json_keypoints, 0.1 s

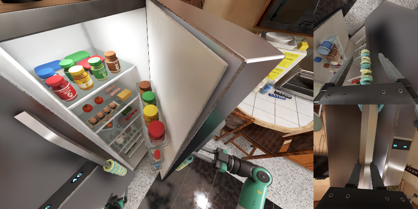R 357 -225 1333, 69 71 -12, -72 70 -2, 24. L 329 200 984, 48 0 -88, 0 100 0, 80. Base. Camera 272 -25 1835, 59 -20 -78, -32 -95 0
{"right": {"points": [273.7, -310.6, 1347.3, 372.5, -240.3, 1333.4, 341.0, -209.8, 1332.7]}, "left": {"points": [271.1, 199.9, 1089.7, 328.6, 249.6, 984.2, 328.5, 149.6, 984.5]}, "base": [0.0, 0.0, 0.000]}

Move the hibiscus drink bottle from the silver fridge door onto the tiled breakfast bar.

{"right": {"points": [280.4, -373.4, 1351.3, 380.7, -307.7, 1331.6, 354.5, -279.1, 1331.6]}, "left": {"points": [272.0, 199.6, 1089.9, 329.5, 249.6, 984.6, 329.5, 149.6, 984.6]}}
